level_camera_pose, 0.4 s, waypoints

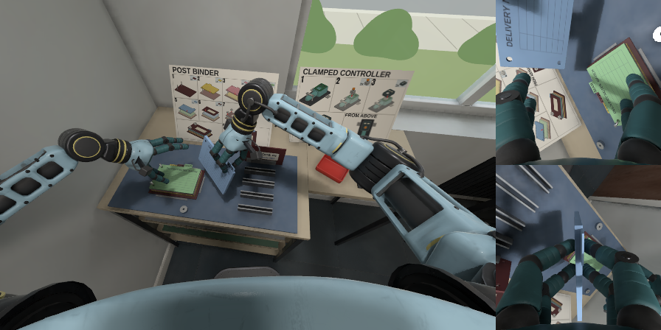R -68 456 299, -39 89 -22, -72 -45 -53, 1, tips 19 -8 129, 19 9 130, -19 9 130, -19 -8 131. L -238 482 329, 54 77 34, -54 62 -57, 112, tips 19 66 131, 19 -66 131, -19 -66 131, -19 66 131. Base. Camera 650, 0 84 54, 100 0 0
R483614325461589478428455447001t500500500i500500500m500500500r500500500 L440621332554577534446562443112t500500500i500500500m500500500r500500500 B500500500

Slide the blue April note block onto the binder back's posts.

R476613322448583479424444468000t500522486i500466475m500465474r500536473 L448614331573560534448580471112
